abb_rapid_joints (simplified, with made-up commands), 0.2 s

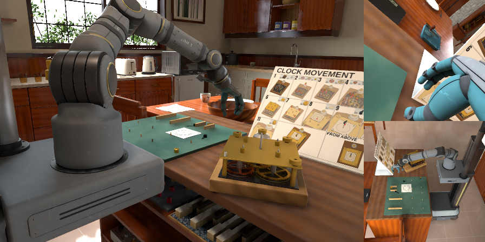R joints -47 53 -51 84 38 28 7, 624 83 103, -1 -2 -100, 96 -27 0, 39, tips 13 14 104, 20 66 105, 5 66 105. Torso joints 593. Base. Camera -145 -499 323, 65 71 -26, 74 -67 1
MoveAbsJ [-46.8,53.4,-51.4,83.7,37.9,27.7,6.9], v10, fine, tool0;
g_MoveTo 39.0;
Set_thumb [12.8,14.1,104.5];
Set_index [19.9,65.6,105.3];
Set_middle [5.5,65.7,104.8];
Set_torso [593.4];
Set_base [0.0,0.0,0.0];

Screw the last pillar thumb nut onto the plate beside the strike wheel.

MoveAbsJ [-42.5,60.0,-43.3,68.5,38.2,29.4,2.9], v400, fine, tool0;
g_MoveTo 40.2;
Set_thumb [12.9,13.4,104.5];
Set_index [19.8,65.9,105.3];
Set_middle [5.5,66.0,104.8];
